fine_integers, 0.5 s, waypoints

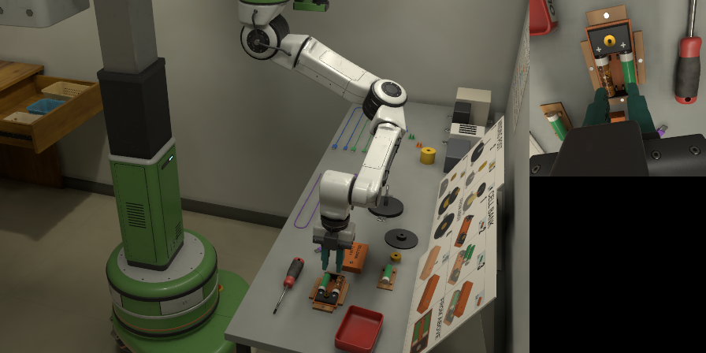R 604 -365 76, 0 0 -100, -100 4 0, 24. Base. Camera 774 -1530 1008, -24 83 -50, 96 28 -1
60422,-36542,7586,21742,-22674,31,2444,0,0,0

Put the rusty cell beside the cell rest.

62046,-37084,2363,21637,-22767,38,2445,0,-16,-1
